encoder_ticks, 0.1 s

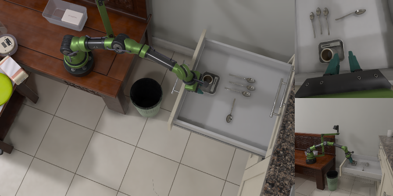R joints -56 61 -26 43 18 63 151, 453 519 557, 23 40 -89, 73 -67 -11, 31. Camera 933 117 2208, -31 8 -95, 40 91 -6
1408,2747,1754,2534,2249,2768,3763,31

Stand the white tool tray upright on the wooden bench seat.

1409,2758,1750,2521,2255,2771,3792,31
